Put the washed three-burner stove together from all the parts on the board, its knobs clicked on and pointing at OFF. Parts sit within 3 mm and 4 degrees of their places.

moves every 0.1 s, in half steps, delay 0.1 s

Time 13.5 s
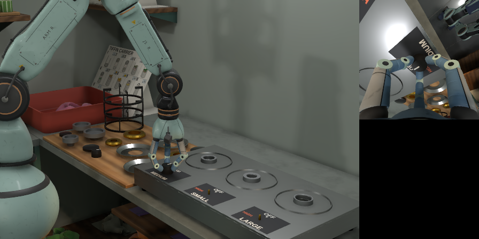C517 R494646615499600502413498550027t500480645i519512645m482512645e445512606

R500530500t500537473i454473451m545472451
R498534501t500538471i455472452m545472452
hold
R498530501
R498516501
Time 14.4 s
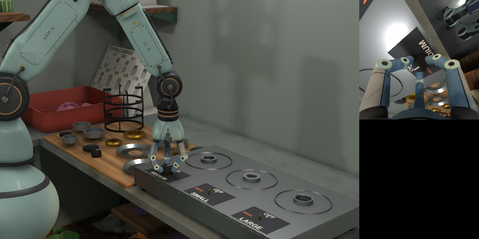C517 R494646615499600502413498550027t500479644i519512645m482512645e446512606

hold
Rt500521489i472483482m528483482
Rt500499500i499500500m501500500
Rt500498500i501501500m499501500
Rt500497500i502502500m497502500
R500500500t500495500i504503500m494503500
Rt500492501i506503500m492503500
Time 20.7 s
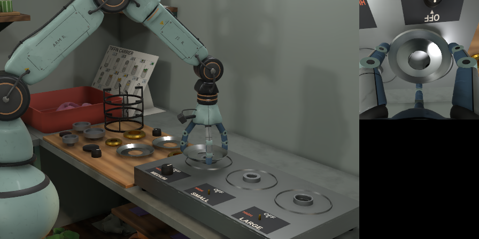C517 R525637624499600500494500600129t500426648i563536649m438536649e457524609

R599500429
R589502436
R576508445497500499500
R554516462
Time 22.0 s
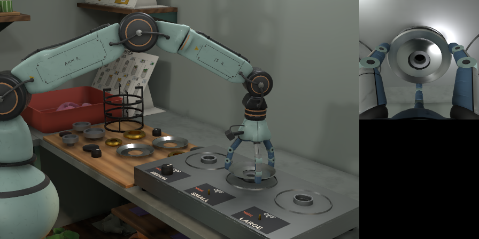C517 R555642603500600499494501600129t500426648i563536649m438536649e475546598

R501508504
R499512503
R500514500
R500516500
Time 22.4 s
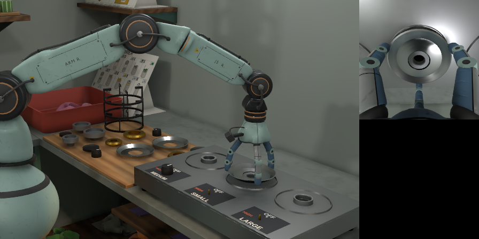C517 R555644604500600498494502600129t500426648i563536649m438536649e475547598

R500514500t500516503i476488503m522489503
R500510500t500505501i492496502m507496502
R500508500t500499500i501500500m499501500
Rt500497500i503501501m498502501
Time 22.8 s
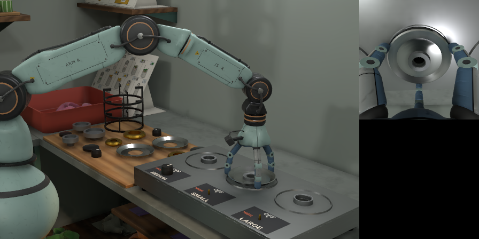C517 R555646604500600499494501600131t500426648i564537648m437536649e476548598

Rt500495500i504502500m497502500
Rt500492498i506504498m494504498
Rt500493497i507504496m493504496
R500500500t500497498i504503497m492505495
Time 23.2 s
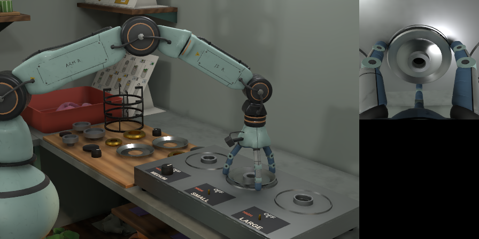C517 R555647604500600499494501600142t500418647i570540647m431540648e476549598

R500490500i501501499m495503497
R497478502m500500501
R484466513m502499501
R468460528500498500500t500499500i500501500m502499501
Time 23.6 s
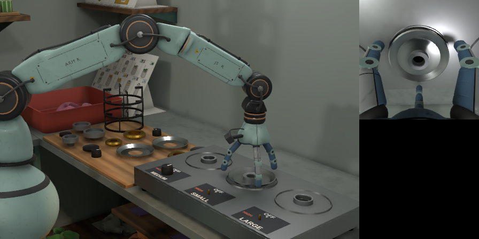C517 R554644604500600499494501600142t500416646i573542646m426543645e475547598

R447466550500496500500
R427478568500494500500
R415488578500494500500
R408494583500494500500
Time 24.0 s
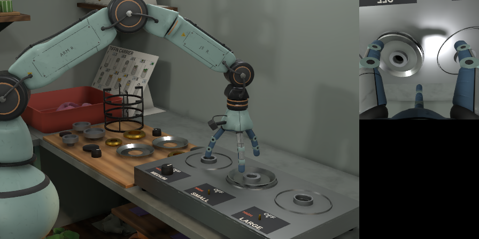C517 R541638616501600499491501600142t500415646i573543645m427542645e468535604

R405496585498494501500
R405496585499494503500
R404498588501494502500
R406498586501494502500
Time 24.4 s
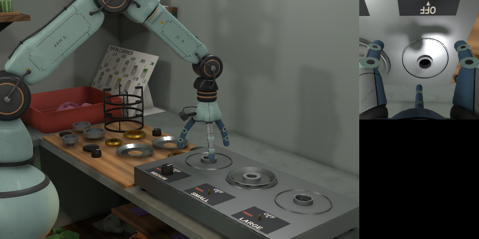C517 R521637635501600498486502599142t500415646i573543645m427542645e456524613

R406496586501494502500
R406496586501494502500
R406496586501492502500
R405498585501492502500
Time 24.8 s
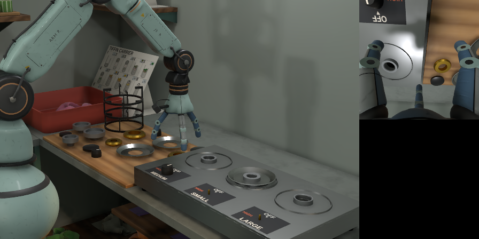C517 R500637654501600498482502598142t500415646i573543645m427542645e444517621

R407498584501494502500
R408498585501494502500
R408496585500494500500
R406496586500494500500
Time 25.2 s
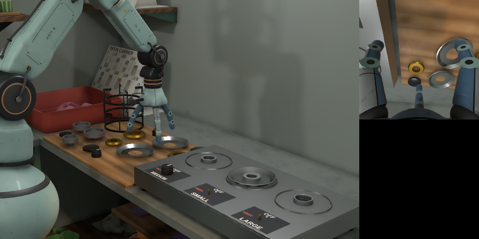C517 R479636672501600498477502597142t500415646i573543645m427542645e434515628

R406498586501494502500
R406498586501494502500
R405498585501494502500
R408498583501494502500
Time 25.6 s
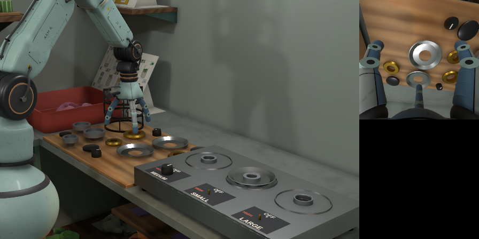C517 R458635691501600498473502596142t500415646i573543645m427542645e425515636

R418498576501494502500
R429498566501494502500
R444498549
R461498535501498502500
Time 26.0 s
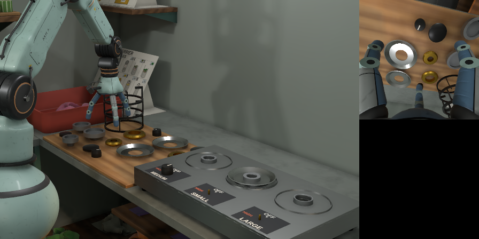C517 R441635707501600498468502595142t500415646i573543645m427542645e418518644

R477500520
R492500510
R498500504
hold
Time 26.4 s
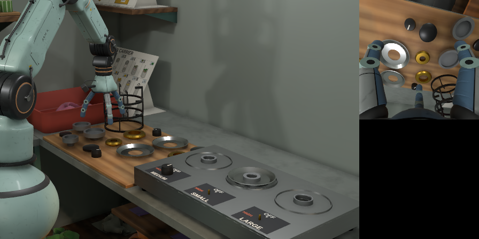C517 R437635711500600498468502595142t500415646i573543645m427542645e416519647

hold
hold
B504500496
B515499485
R501502502500498500500 B530498469
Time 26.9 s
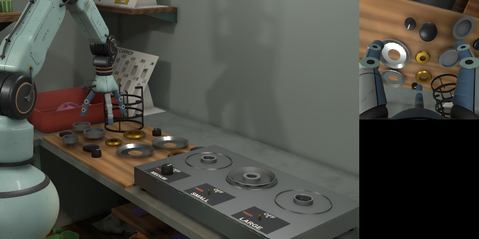C517 R438634711500600499469501595142t500415646i573543645m427542646e416519647

B544498455
B554497446
B557496443
B553496447
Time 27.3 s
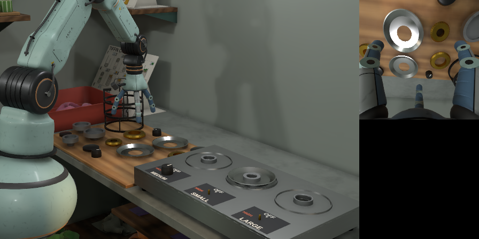C517 R468635719500600499481501598142t500415646i573543645m427542645e434519657

R501498497 B544497455
B532498467
B516499483
hold
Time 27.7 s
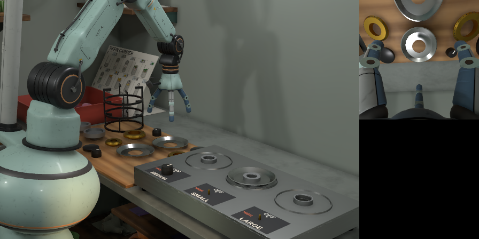C517 R496635723499600498494502600142t500415646i573543645m427542645e457519665

hold
hold
hold
hold
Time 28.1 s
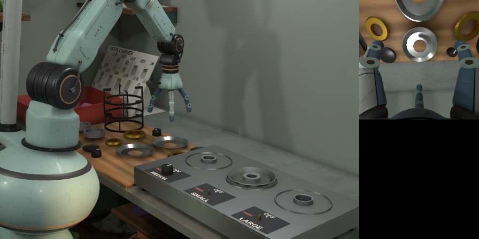C517 R495635722500600499494501600142t500415646i573543645m427542646e458519665

hold
hold
R500510500502500499500
R500520500
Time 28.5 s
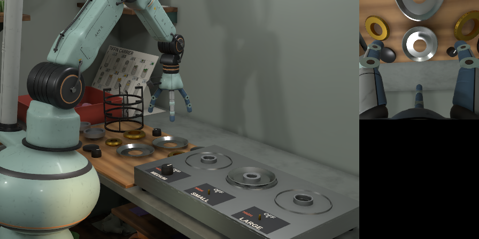C517 R496635722500600499494501600142t500415646i573543645m427542645e458519665

R500532500502500499500
R499542503
R498546501
R500546500
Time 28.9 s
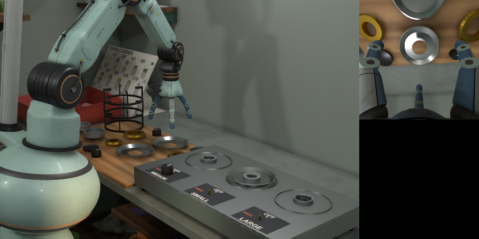C517 R496643722500600500494500600142t500415646i573543645m427542645e459522668

R500546500
R499544498
R500530500
R500516500
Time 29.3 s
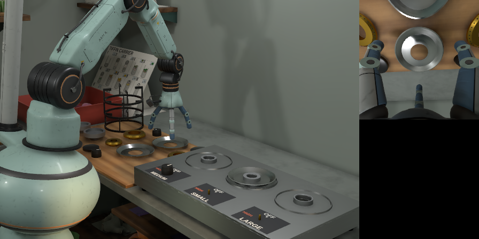C517 R496652722500600500494500600142t500415646i573543645m427542646e462527671

R500506500
hold
hold
R500500500
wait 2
R500514500501500502500
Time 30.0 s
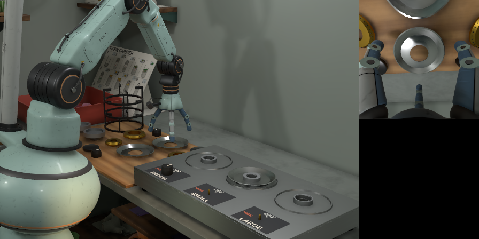C517 R496654722500600500494500600142t500415646i573543645m427542645e462528672

R499528498t500502500i499499500
R499534498t500508503i491494504m508495504
R500534500t500504501i497497501m504497501
R500528500t500508503i492495504m509495504
